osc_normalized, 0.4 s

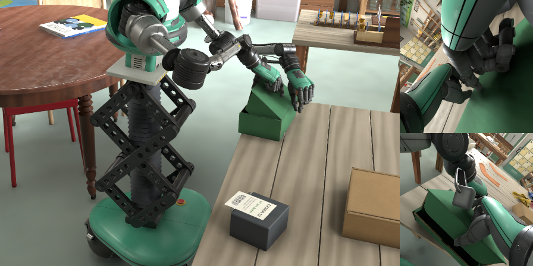R 444 -9 920, 0 14 -99, 99 16 3, 60, tips 15 -5 124, 15 97 125, 6 44 74, -10 40 66, -21 39 60. L 555 -2 875, 13 -15 -98, -63 75 -20, 1, tips 14 -35 124, 16 -60 126, 6 -43 74, -10 -40 66, -21 -39 59. Base. Camera 669 -1776 1710, -23 85 -48, 96 27 3

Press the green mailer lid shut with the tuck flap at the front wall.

[-0.038, 0.000, -0.041, 0.007, -0.038, 0.003, 0.07, 0.000, 0.000, 0.000, 0.000, 0.000, 0.000, 0.000, 0.000, 0.000, 0.000, 0.000, 0.000, 0.000, 0.000, 0.000, 0.000, 0.000, 0.000, 0.000, 0.000, 0.000, 0.93, 0.000, 0.000, 0.000, 0.000, 0.000, 0.000, 0.000, 0.000, 0.000, 0.000, 0.000, 0.000, 0.000, 0.000, 0.000, 0.000, 0.000, 0.000]
